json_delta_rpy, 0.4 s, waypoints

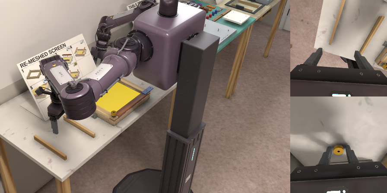R 603 -182 15, 0 31 -95, -100 0 1, 39. L 268 388 166, 0 0 -100, 26 -97 0, 90. Base. Camera -576 1069 1131, 44 -66 -61, -80 -59 7

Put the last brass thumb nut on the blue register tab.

{"right": {"position": {"x": -0.9, "y": 3.1, "z": 71.4}, "rotation": {"roll": -4.6, "pitch": -0.3, "yaw": -0.1}}, "left": {"position": {"x": 0.0, "y": -0.4, "z": 0.3}}}
